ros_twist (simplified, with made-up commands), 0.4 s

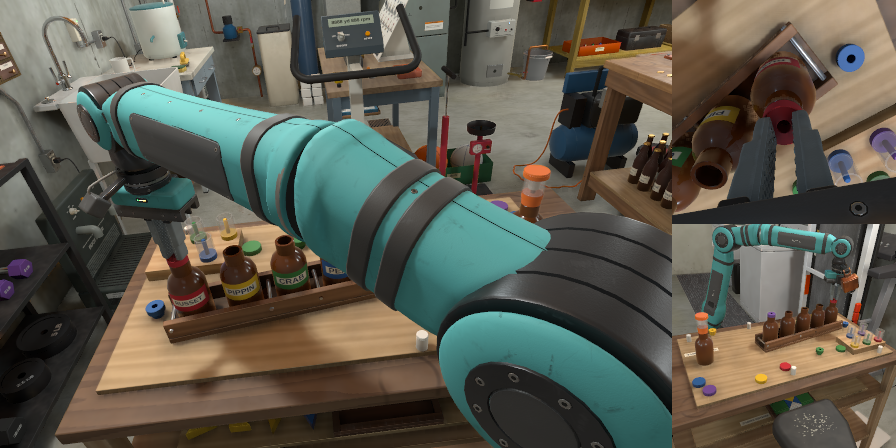R 440 570 170, 0 1 -100, 10 99 1, 14. Camera -32 202 553, 81 18 -56, 15 -98 -8

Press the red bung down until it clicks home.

twist: {linear: {x: 0.002, y: 0.013, z: 0.039}, angular: {x: -0.04, y: 0.00, z: 0.08}}
gripper: {position: 0.014}
